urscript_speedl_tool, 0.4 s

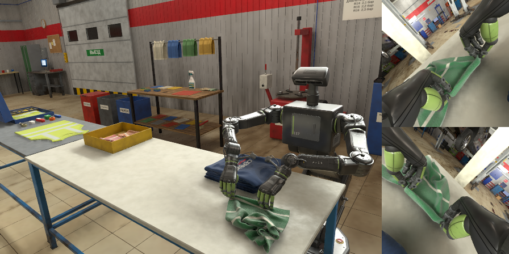R 154 702 1174, 0 99 -15, -32 -14 -94, 0, tips 16 42 122, 17 58 125, 4 54 124, -12 50 122, -28 52 109. L 278 705 1087, -14 99 -3, 82 13 56, 0, tips 16 -44 122, 28 -54 125, 4 -55 125, -12 -49 121, -27 -51 109. Base. Camera 729, -2 29 96, 100 6 0

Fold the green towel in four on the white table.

speedl(in_tool([0.000, 0.000, 0.000, 0.00, 0.00, 0.00]), a=5) # right
rq_move(255) # right
set_thumb([0.000, 0.000, 0.000]) # right
set_index([0.000, 0.000, 0.000]) # right
set_middle([0.000, 0.000, 0.000]) # right
set_ring([0.000, 0.000, 0.000]) # right
set_little([0.000, 0.000, 0.000]) # right
speedl(in_tool([-0.002, 0.000, -0.006, 0.00, 0.00, 0.00]), a=5) # left
rq_move(255) # left
set_thumb([-0.010, 0.089, 0.039]) # left
set_index([0.003, -0.059, 0.018]) # left
set_middle([-0.002, -0.052, 0.012]) # left
set_ring([-0.003, -0.047, 0.005]) # left
set_little([-0.006, -0.037, 0.003]) # left
set_base([0.000, 0.000, 0.000])
